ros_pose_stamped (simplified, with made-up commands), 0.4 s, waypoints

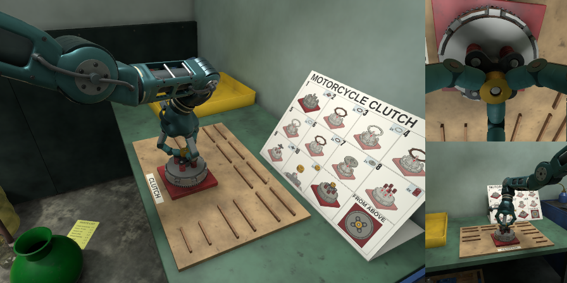R 587 -97 99, 12 -4 -99, 52 -85 10, 22, tips 0 -20 134, 16 9 135, -17 10 135. Base. Camera 101 -453 546, 73 40 -56, 49 -87 1
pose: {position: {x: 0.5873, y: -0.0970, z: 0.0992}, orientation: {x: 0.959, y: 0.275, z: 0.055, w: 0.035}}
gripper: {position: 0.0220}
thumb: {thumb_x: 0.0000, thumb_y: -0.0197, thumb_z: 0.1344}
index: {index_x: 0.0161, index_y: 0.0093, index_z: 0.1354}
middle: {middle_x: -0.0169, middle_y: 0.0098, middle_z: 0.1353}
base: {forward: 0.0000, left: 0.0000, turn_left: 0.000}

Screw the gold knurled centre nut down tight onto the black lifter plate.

pose: {position: {x: 0.5853, y: -0.0968, z: 0.0997}, orientation: {x: 0.987, y: -0.161, z: 0.011, w: 0.002}}
gripper: {position: 0.0073}
thumb: {thumb_x: 0.0000, thumb_y: -0.0097, thumb_z: 0.1285}
index: {index_x: 0.0033, index_y: 0.0014, index_z: 0.1243}
middle: {middle_x: -0.0012, middle_y: -0.0001, middle_z: 0.1219}
base: {forward: -0.0009, left: 0.0000, turn_left: 0.000}
